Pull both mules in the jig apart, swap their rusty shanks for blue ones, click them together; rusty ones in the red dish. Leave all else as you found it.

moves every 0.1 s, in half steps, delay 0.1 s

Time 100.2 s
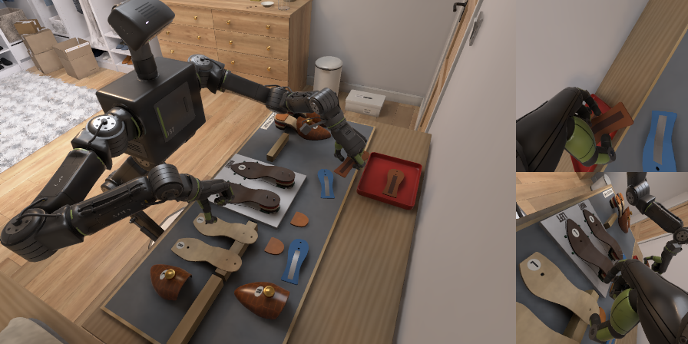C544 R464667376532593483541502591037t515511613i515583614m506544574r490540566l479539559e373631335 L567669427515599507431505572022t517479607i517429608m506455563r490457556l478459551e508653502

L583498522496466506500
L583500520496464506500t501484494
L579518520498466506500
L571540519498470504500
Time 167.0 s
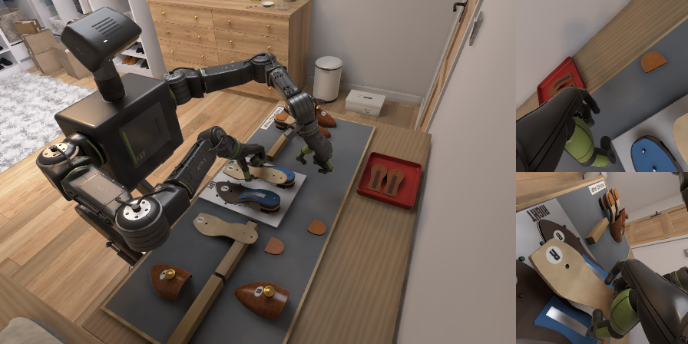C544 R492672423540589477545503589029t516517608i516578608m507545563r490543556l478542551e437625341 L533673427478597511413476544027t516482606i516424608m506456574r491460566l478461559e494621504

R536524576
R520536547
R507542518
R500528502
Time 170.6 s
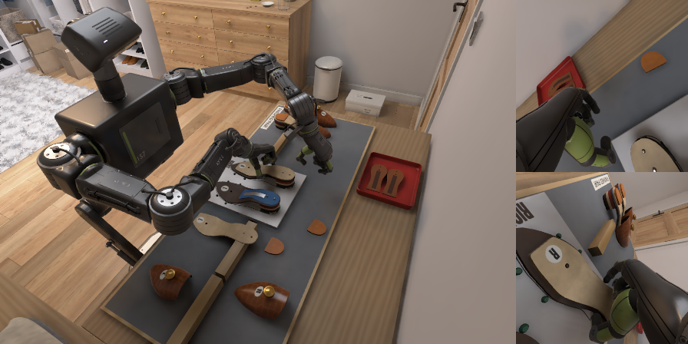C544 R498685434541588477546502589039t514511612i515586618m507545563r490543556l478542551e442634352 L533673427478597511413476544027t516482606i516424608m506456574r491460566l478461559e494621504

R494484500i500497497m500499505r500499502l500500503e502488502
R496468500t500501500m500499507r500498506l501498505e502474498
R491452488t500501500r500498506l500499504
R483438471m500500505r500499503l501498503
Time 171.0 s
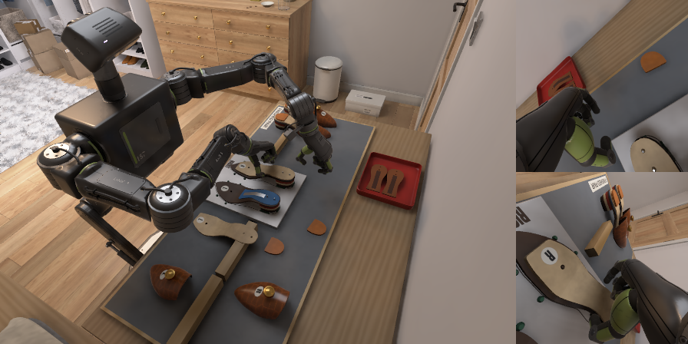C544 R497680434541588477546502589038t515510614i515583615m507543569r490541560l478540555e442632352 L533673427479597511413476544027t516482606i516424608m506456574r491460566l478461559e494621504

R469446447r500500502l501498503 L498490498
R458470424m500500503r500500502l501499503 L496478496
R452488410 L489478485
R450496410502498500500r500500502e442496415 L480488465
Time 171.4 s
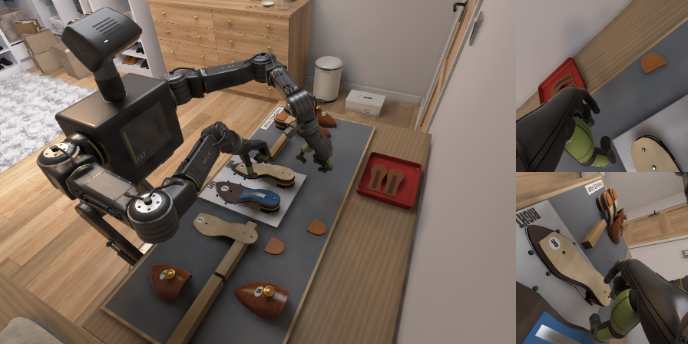C544 R489671419542588477546501589037t515511614i515583615m507543574r490541563l479539558e434626337 L532670426478597511413476544027t516482606i516424608m506456574r491460566l478461559e494620503

R450498410r500500502l500500501 L471500445
R449500408 L462506430
R450500410r500500502 L458508420
R452498412 L458508420e511496429
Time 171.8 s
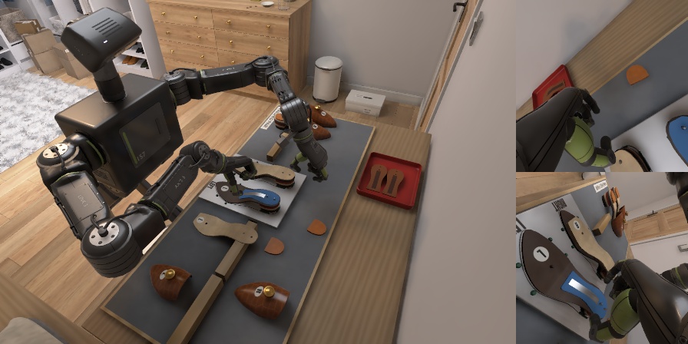C544 R478672400542588478545500589037t515511614i515583615m507543574r490541565l479539559e418626319 L525671412478597511413476544027t516482606i516424608m506456574r491460566l478461559e497621492

R452500412 L465506432
R450504410500498502500 L471504449
R456520422e406502459 L483502471
R467546440e425514472 L491500488
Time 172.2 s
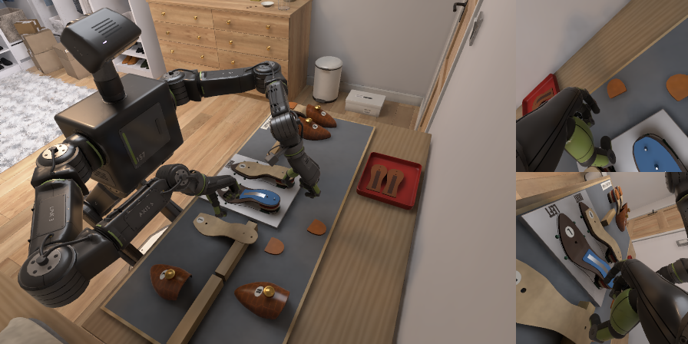C544 R468674381542589479544500590037t515511614i515583615m507543574r490541566l479539559e396626308 L519673400479597511413476544027t516482606i516424608m506456574r491460566l478461559e498620482

R478560463
R489554485
R498534496
R500516500
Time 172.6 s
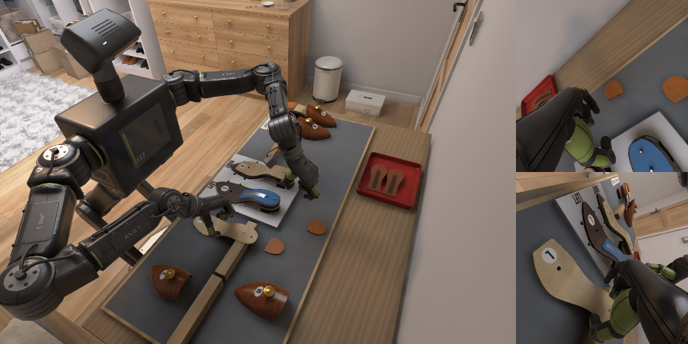C544 R465685376541589479544500590037t515511614i515583615m507543574r490541566l479539559e390631306 L519673400479597511413476544027t516482606i516424608m506456574r491460566l478461559e498620482

hold
hold
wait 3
R500498504
hold
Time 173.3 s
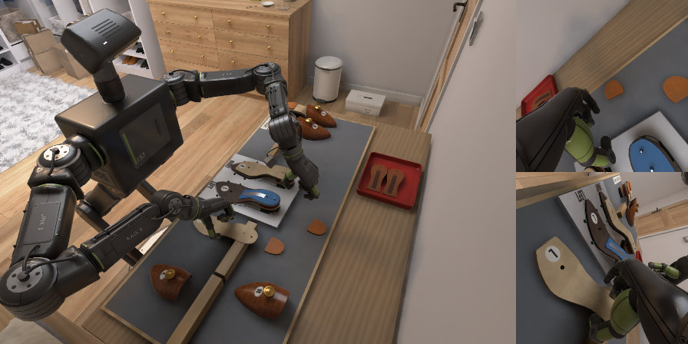C544 R465685376541589479544501590037t515511614i515583615m507543574r490541566l479539559e390632306 L519673400479597511413476544027t516482606i516424608m506456574r491460566l478461559e498621482

hold
R498498502
hold
R498500502
R500510500500502500500
R500520500
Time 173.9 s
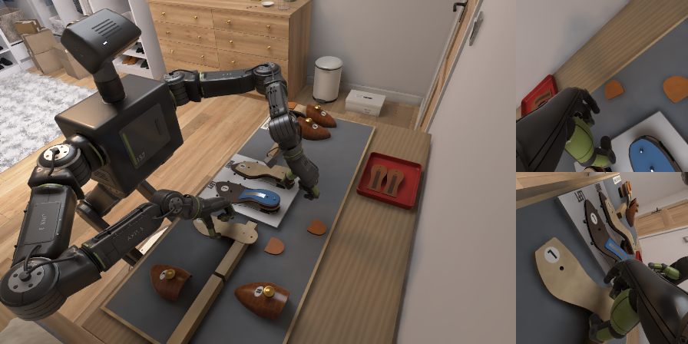C544 R465685376541589479544501590037t515511614i515583615m507543574r490541566l479539559e390633306 L519673400479597511413476544027t516482606i516424608m506456574r491460566l478461559e498620482

R500522500500502500500
R498518502
R498508502
hold
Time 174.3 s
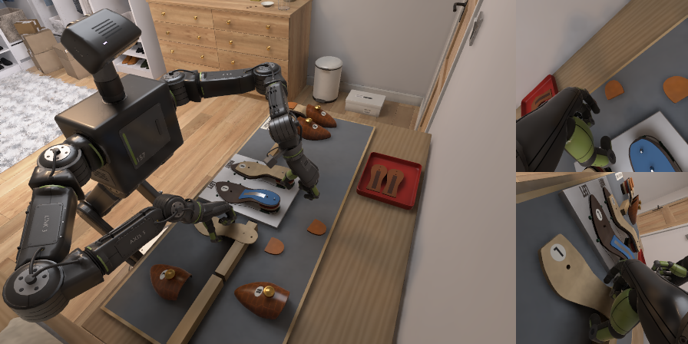C544 R465690376541589479546501589037t515511614i515583615m507543574r490541566l479539559e390635306 L519673400479597511413476544027t516482606i516424608m506456574r491460566l478461559e498621482

hold
Rt501505493i501495493
hold
Rt501504494i501496494
Rt499501503i499498502
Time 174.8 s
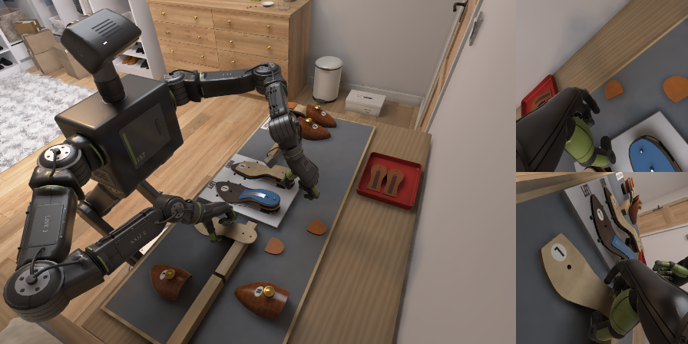C544 R465690376541589479546501589032t516515608i516580608m507543574r490541566l479539559e390635306 L519673400479597511413476544027t516482606i516424608m506456574r491460566l478461559e498621482

Rt499505503i500493502m500500498r500500497l500501498
Rt500510502i501488500m500500497l501500497
Rt501512499i502488498m500500497l501501497
Rt501512498i502489497m500500497r500500497l501501498
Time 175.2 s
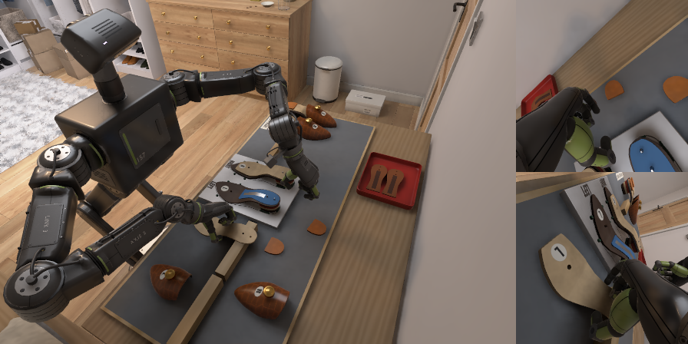C544 R465690376541589479546501589031t515515611i515578611m507543572r490541564l479539558e390635306 L519673400479597511413476544027t516482606i516424608m506456574r491460566l478461559e498620482

Rt501512497m500500497l500500498
Rm500500497r500500497l500500498
Ri501489497m500500497r500500497l500500498
hold
Rm500500497r499500497l500501498
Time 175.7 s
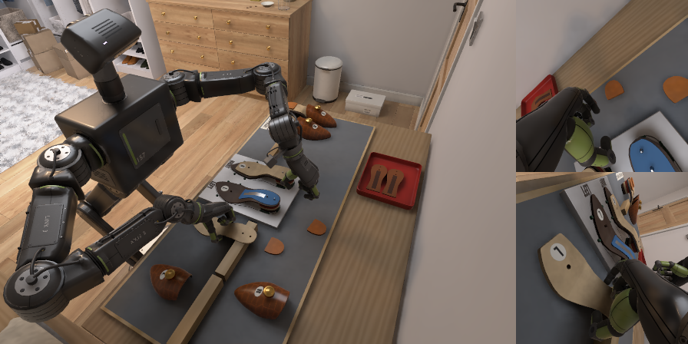C544 R465690376541589479546501589030t515515611i516578611m507544568r491541560l479540554e390635306 L519673400479597511413476544027t516482606i516424608m506456574r491460566l478461559e498621482

hold
R500494502m500500497r500501498l500501498
hold
R498490500
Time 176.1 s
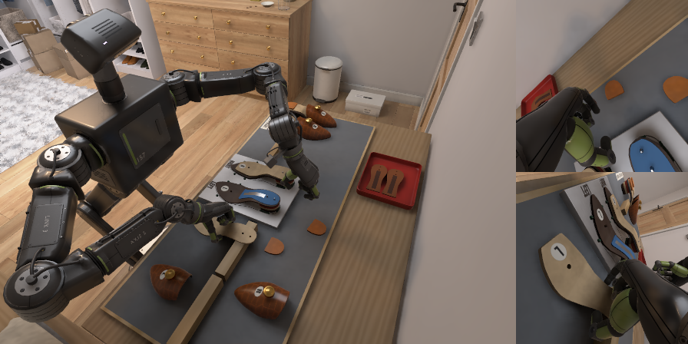C544 R466690376541589479546501589030t515515610i515578611m507544564r490541557l478541552e391635306 L519673400479597511413476544027t516482606i516424608m506456574r491460566l478461559e498620482

R498482500m500501499r499501499l500501499
R498476502
R498476502
R498482500
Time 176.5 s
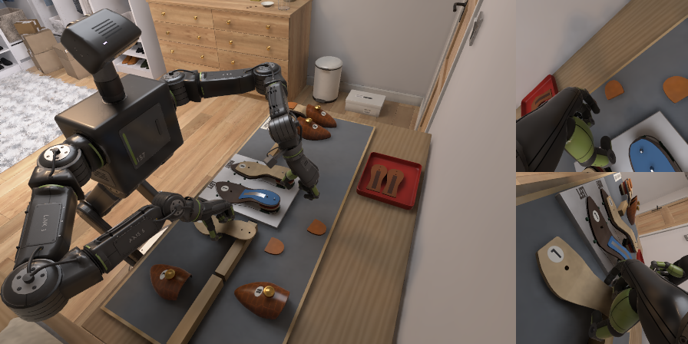C544 R465687376541589479546500589031t515515610i515578611m507544563r490542556l478542551e390633306 L519673400479597511413476544027t516482606i516424608m506456574r491460566l478461559e498620482

R498490500
hold
hold
R500480502
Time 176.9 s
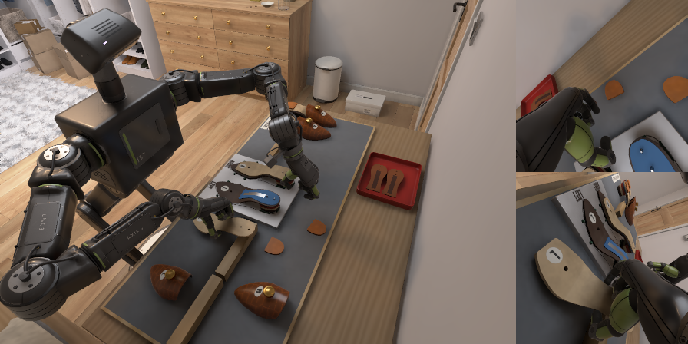C544 R465685376541589479546501589031t515515610i515578611m507545563r490542556l478542551e390632306 L519673400479597511413476544027t516482606i516424608m506456574r491460566l478461559e498621482

R500458506500500502500
R509442522
R520438541500500504500
R533456564502500508500e584468534
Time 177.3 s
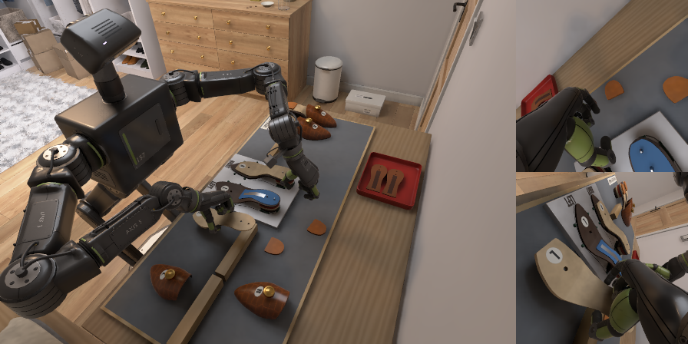C544 R467676379540589479546501589031t515515610i515578611m507545563r490542556l478542551e396626307 L519673400479597511413476544027t516482606i516424608m506456574r491460566l478461559e498620482

R544478582504500510500e598482545
R548492590504498508500e601494557
R544502588504498508500e591498562
R540516578504498506500e575510556
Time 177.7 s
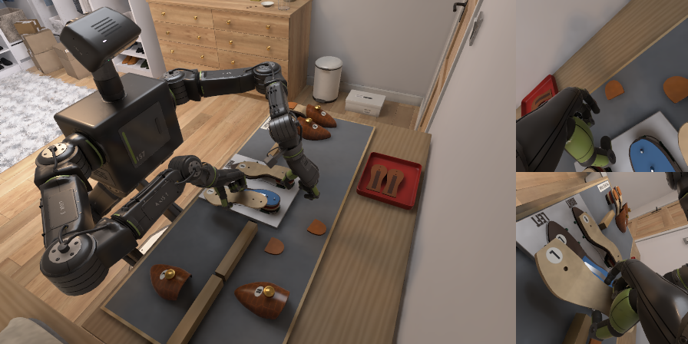C544 R477672396534592481545502589031t515515610i515578611m507545563r490542556l478542551e417623319 L519673400478597511413476543027t516482606i516424608m506456574r491460566l478461559e498620482

R531534565502500506500
R518542537502500502500
R505542514502500500500
R498524500
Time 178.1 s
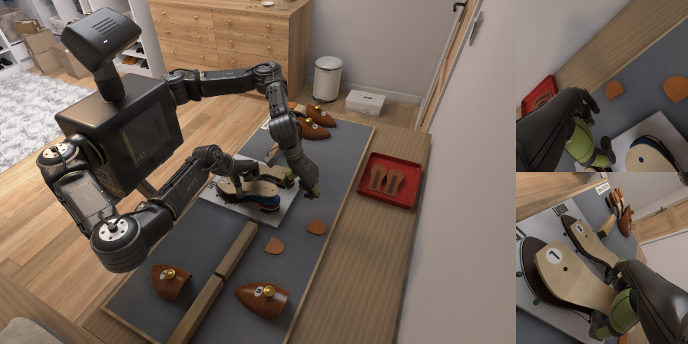C544 R483680408530594483545502589031t515515610i515578611m507545563r490542556l478542551e425629326 L519673400478597511413476544027t516482606i516424608m506456574r491460566l478461559e498620482

hold
hold
R498498500
hold
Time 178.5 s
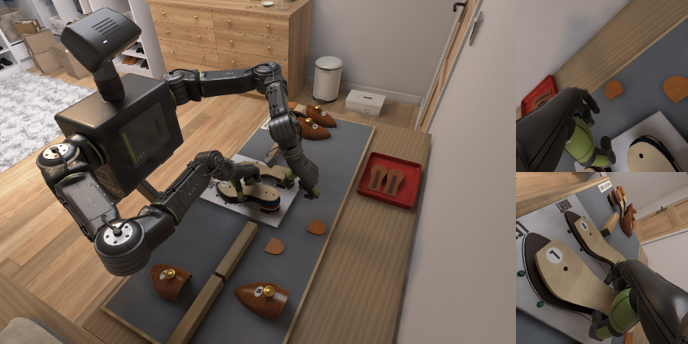C544 R483682408531594483545501589031t515515610i515578611m507545563r490542556l478542551e425630326 L519673400479597511413476544027t516482606i516424608m506456574r491460566l478461559e498620482

hold
hold
R498498498
hold
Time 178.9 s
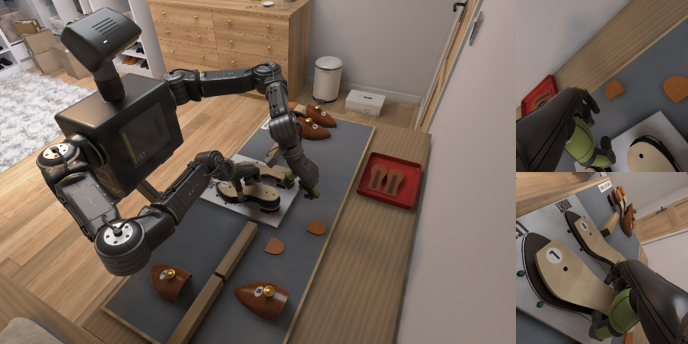C544 R483682408531594483545501589031t515515610i515578611m507545563r490542556l478542551e425630326 L519673400478597511413476544027t516482606i516424608m506456574r491460566l478461559e498620482

hold
hold
R500502498502500504500
R502506496502498506500
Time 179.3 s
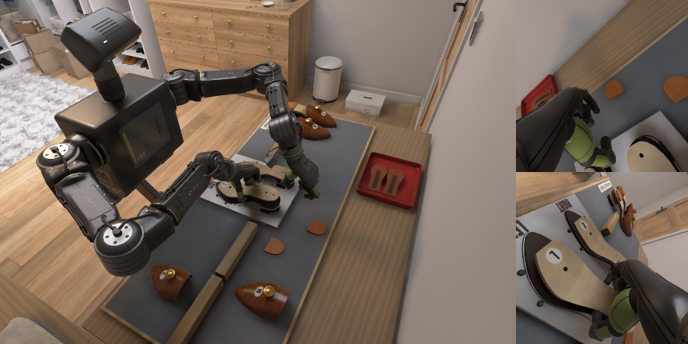C544 R483682407530594483545501590031t515515610i515578611m507545563r490542556l478542551e425630326 L519673400478597511413476544027t516482606i516424608m506456574r491460566l478461559e498620482

R500506496
hold
hold
hold
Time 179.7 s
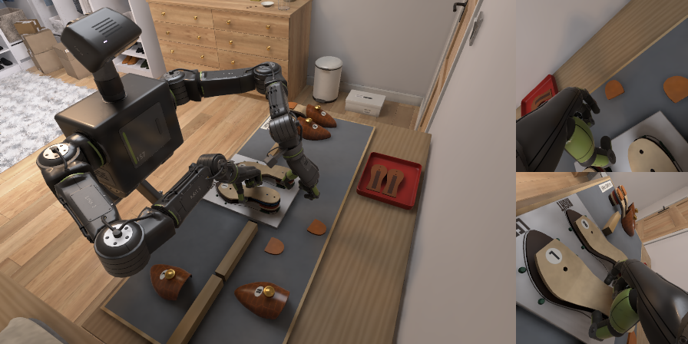C544 R483683407528595485544502590031t515515610i515578611m507545563r490542556l478542551e425631326 L519673400478597511413476544027t516482606i516424608m506456574r491460566l478461559e498620482

hold
R498500500
R500504500502500502500
R498506500
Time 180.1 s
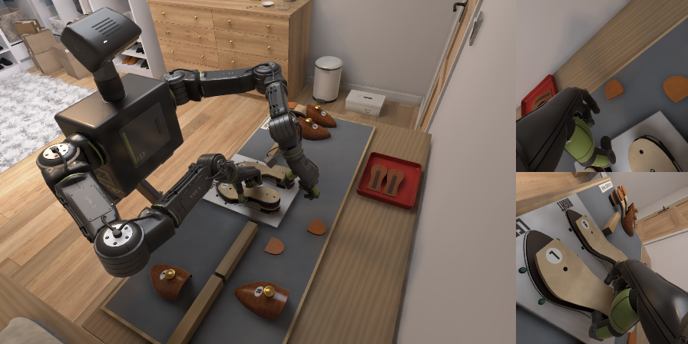C544 R483683407528595485544501590031t515515610i515578611m507545563r490542556l478542551e425631326 L519673400478597511413476544027t516482606i516424608m506456574r491460566l478461559e498620482

R498506500
hold
hold
hold
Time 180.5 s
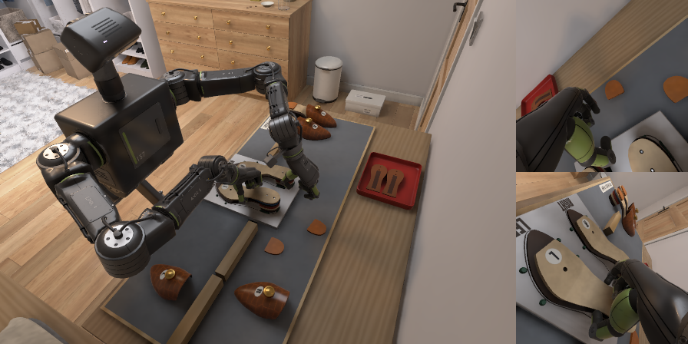C544 R483684407528595485544501590031t515516610i515578611m507545563r490542556l478542551e425631326 L519673400479597511413476544027t516482606i516424608m506456574r491460566l478461559e498620482

Rt500505500i501494499 L500486504500502500500
Rt500500501i500499500 L498474510498504500500
Rt500498503i500502504 L498478534496512500500
Rt499497506i500503506 L499492558494524500500
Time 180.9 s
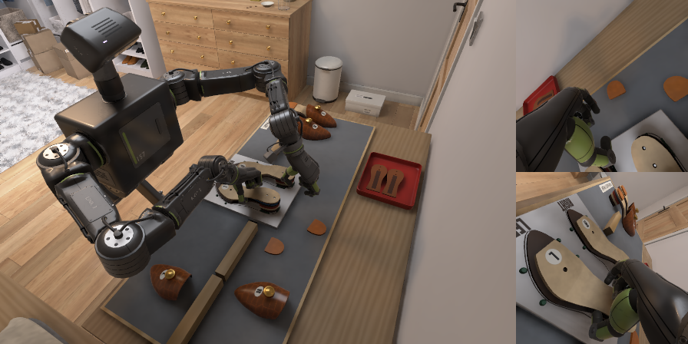C544 R483684407528595485544501590032t515515610i515581612m507545563r490542556l478542551e425631326 L519670403479597511415476548027t516482606i516424608m506456574r491460566l478461559e498619486

L502500576494530500500
R500500498t498497504i500500502 L500502582494534500500
R502486496t498496503 L500502584492534500500
R504464490 L502502584492534500500
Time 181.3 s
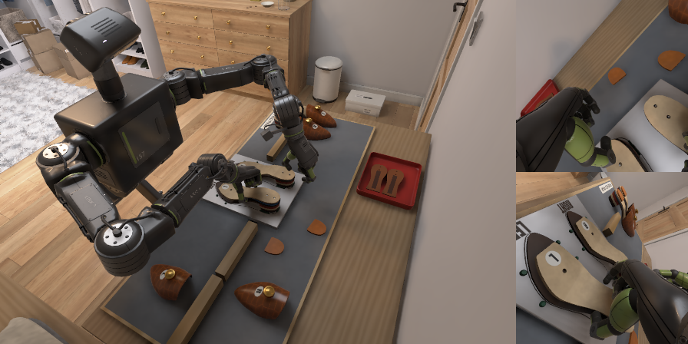C544 R483683407527595485544502590035t514513616i515582617m507545563r490542556l478542551e425630326 L520670421482598510429480568027t516482606i516424608m506456574r491460566l478461559e493623506

R513444469504500504500t502498500i500501500m500499503r500499502l500499502 L500500584494534500500
R521440445504500510500t502498500m500499507r500499504l500499503e487480489 L498500582494536500500e460506576
R534460420507500516500i500502500m500499508l501498506e477484477 L498500582492536500500e459506570
R541484404511500517500t500498500m500500506r500499506l501499503e475498477 L500500584492534500500e457508566
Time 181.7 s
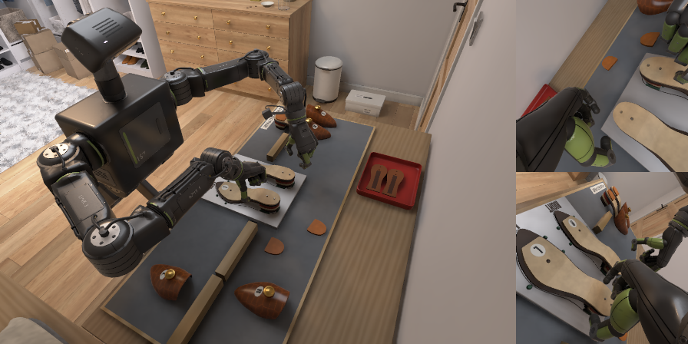C544 R487673399522597487544502590037t515511616i515583617m507543568r490541559l478541553e422626323 L520671437484598509447483583027t516482606i516424608m506456574r491460566l478461559e487624520

R547494396511500517500m500500505l501498504e483510485 L500500586494534500500e455506558
R545502398509500520500r500500505l501499503e498516498 L500502584494534500500
R545506400509500520500r500500502 L502500584494534500500
R542522408509500518500r500500502l500500502 L500504582494534500500
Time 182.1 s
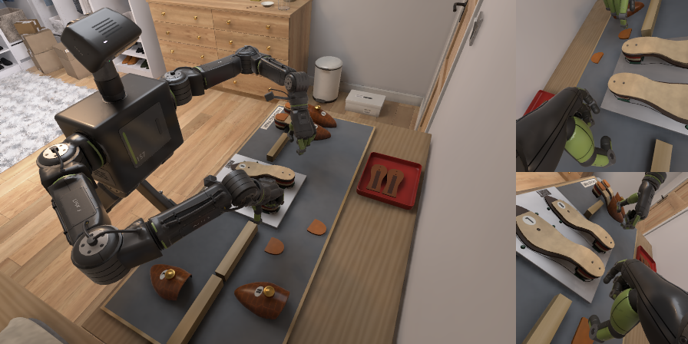C544 R497673375506600496544501590039t515509616i515584617m507543574r490540565l479539558e419629321 L521671457486599507472489595027t516482606i516424608m506456574r491460566l478461559e476626535

R529554433507500512500 L499508562496526500500
R516578461502500506500 L498512538498518500500
R505576482 L499506518
R500556494
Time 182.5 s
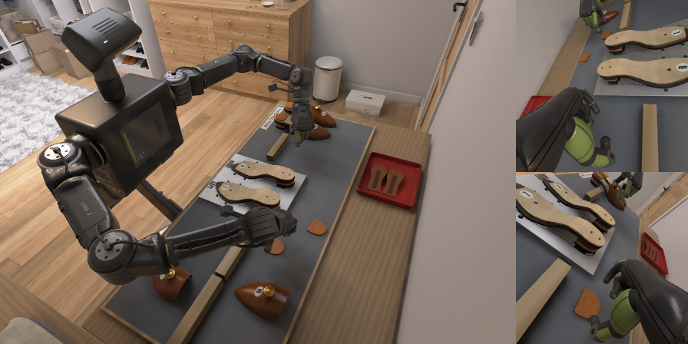C544 R501685365500600499544501590039t515509616i515584617m507543574r490540566l478539560e421635323 L521674467487599506486492599027t516482606i516424608m506456574r491460566l478461559e472627538

R498530498500500500500
hold
R498498500
hold
hold
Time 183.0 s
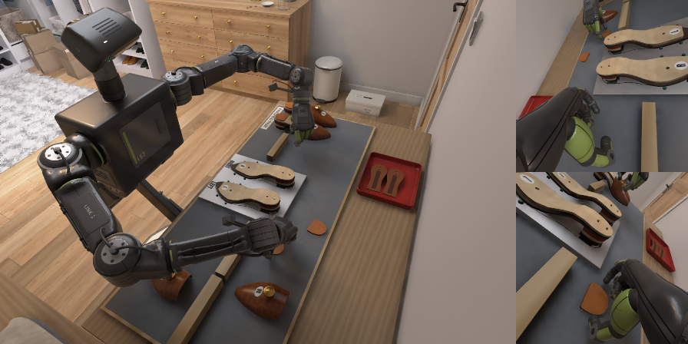C544 R502691365500600499544501590039t515509616i515584617m507543574r490540566l478539560e422639324 L521674467487599506486492599027t516482606i516424608m506456574r491460566l478461559e472627539

hold
L496498498
L496498496
hold
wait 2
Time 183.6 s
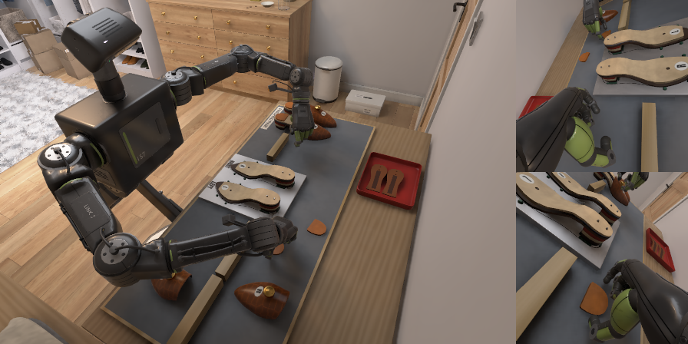C544 R502691365500600499544501590039t515509616i515584617m507543574r490540566l478539560e422639324 L521674467487599506486492599027t516482606i516424608m506456574r491460566l478461559e472627539

R494508498t500505493i500496493e498498498
R490518496500502498500
R492520496t501503496i500499498
R496514498t500504500i500497500m500500499r500500499l501500499
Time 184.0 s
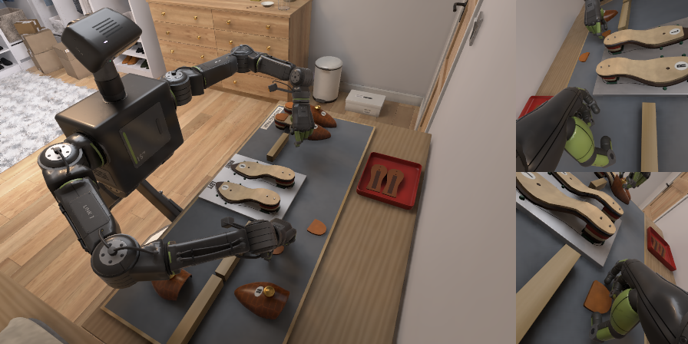C544 R501694364501600499545501589033t515514610i515580611m507543574r490540566l478539560e420640323 L521674467487599506486492599027t516482606i516424608m506456574r491460566l478461559e472627539

R498506500t500500499i500499500m499500500r501500500l501500500
Rt500504500i500495498m500500499r500500499l500500499
Rt501509499i502491497m500500497r500500497l500500498
R498502498t501512499i502488497
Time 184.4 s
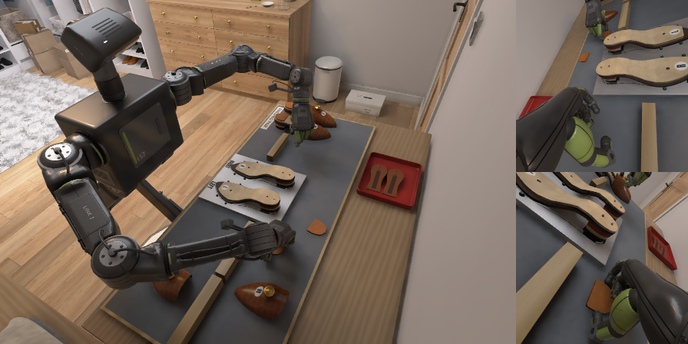C544 R501695364501600499545500589029t515515610i516577610m506543573r490540565l479539558e420640323 L521674467487599506486492599027t516482606i516424608m506456574r491460566l478461559e472627538

Rt501508499i501494498m500500497r500500497l501501497
Rt500503499i500498499m500500497r500500497
Rt501501500i499500500r500501498l500501498
Rt500501500
Ri500500501m500500501r500501500
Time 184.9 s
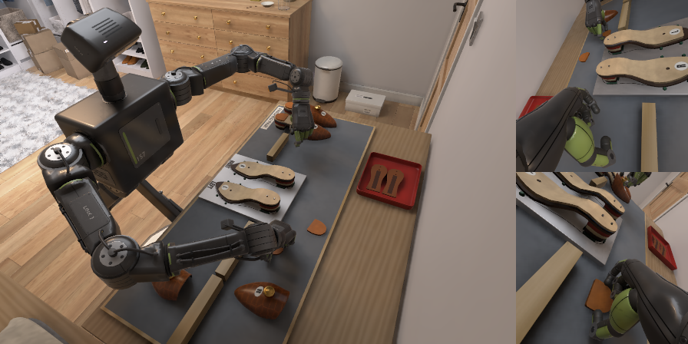C544 R501695364501600499545500589028t515516609i516576609m506543569r490541561l478540555e420640323 L521674467487599506486492599027t516482606i516424608m506456574r491460566l478461559e472627538

Rt501505497i501497498r500500501l500500501
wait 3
R496498500
R496496500
hold
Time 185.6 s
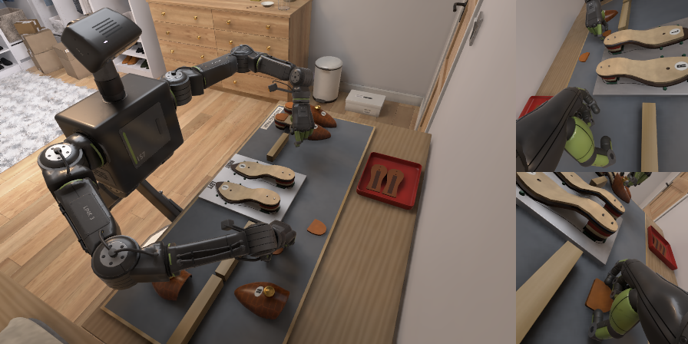C544 R501695364501600499545500590028t516517607i516576607m506543569r490541562l478540556e420641323 L521674467487599506486492599027t516482606i516424608m506456574r491460566l478461559e472627539

R498496500
R498494498t500506498i500495499
R498492498
R498486500t501507498i501493499m500500499r500500499
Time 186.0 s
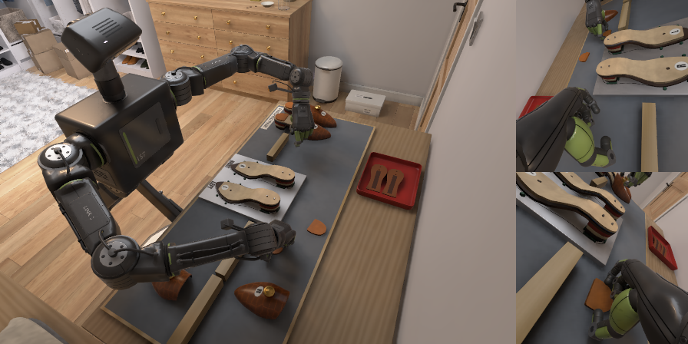C544 R501695364501600499545501590027t516518607i516577608m506543569r490541562l478540556e420640323 L521674467487599506486492599027t516482606i516424608m506456574r491460566l478461559e472627539

R498480500
R498484498t500507498i501491497l501500499
hold
Rt500508498i502489497m500501499r500501499
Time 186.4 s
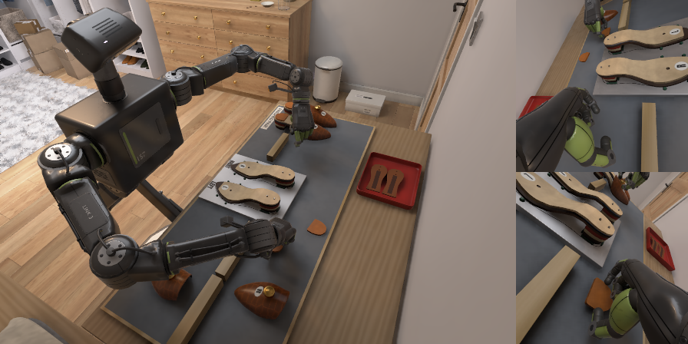C544 R501692364501600499545501589027t517518607i516577608m506543569r490541561l479540555e420639323 L521674467487599506486492599027t516482606i516424608m506456574r491460566l478461559e472627539

R498498500
R498494500t500509497i502488496m500500498r500501498l500500499
R498478500
R498456500t500511497i502487495m500500498l500500498
